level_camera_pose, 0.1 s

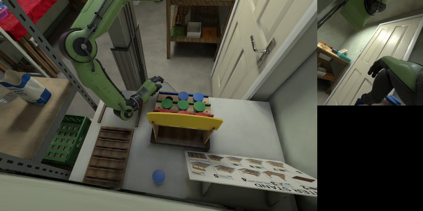R -43 611 481, 49 68 54, 49 -73 48, 56, tips 15 11 124, 23 82 125, 6 82 125, -10 40 66. Base. Camera 741, -5 85 52, 100 6 0
R489653370549568554549427548056t500500500i500500500m500500500r500500500 B500500500

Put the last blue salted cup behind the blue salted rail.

R482654359552571547548430554056t500499500
